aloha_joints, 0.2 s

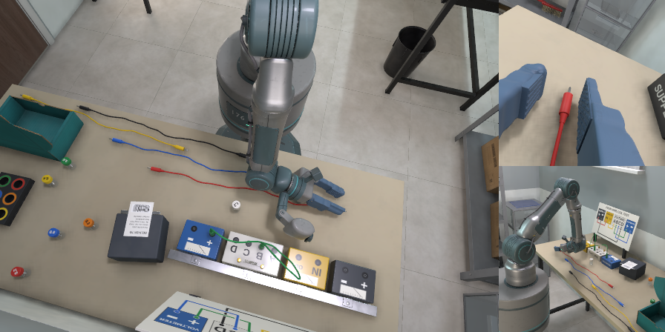R joints -24 45 125 100 65 2, 371 398 37, -16 91 -39, 96 23 14, 38. Torso joints 114. Base. Camera 712 258 830, -39 -16 -91, -45 89 4
[-0.426, 0.786, 2.190, 1.752, 1.136, 0.027, 0.42, 0.114, 0.000, 0.000, 0.000]

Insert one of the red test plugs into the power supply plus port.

[-0.428, 0.801, 2.184, 1.749, 1.138, 0.018, 0.19, 0.114, 0.000, 0.000, 0.000]
